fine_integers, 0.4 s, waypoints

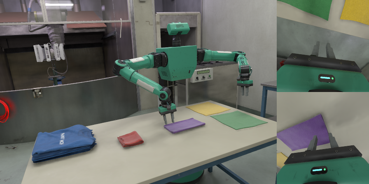R 477 -401 866, 0 14 -99, -25 -96 -13, 40. L 507 344 934, 8 0 -100, -100 5 -8, 24. Base. Camera 1472 -1087 1383, -88 41 -23, 44 89 -7
47734,-40097,86569,-29824,3753,184,4038,50662,34448,93429,-21322,22313,-853,2396,0,0,0

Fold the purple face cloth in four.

48135,-39930,84670,-29801,798,47,4038,50655,34456,93434,-21329,22318,-867,2395,-1,18,-1
